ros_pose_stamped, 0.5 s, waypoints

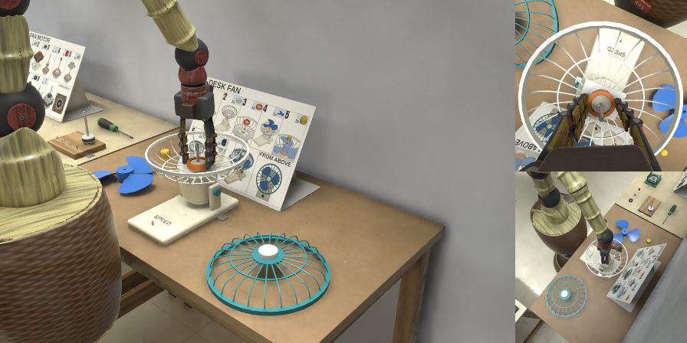R 470 54 154, 0 0 -100, -61 79 0, 56. Camera -146 -1129 779, 50 74 -45, 82 -57 0
pose: {position: {x: 0.4703, y: 0.0542, z: 0.1543}, orientation: {x: 0.322, y: -0.947, z: 0.000, w: 0.001}}
gripper: {position: 0.0559}

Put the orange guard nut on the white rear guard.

pose: {position: {x: 0.4706, y: 0.0546, z: 0.1546}, orientation: {x: 0.178, y: -0.984, z: -0.002, w: -0.002}}
gripper: {position: 0.0691}
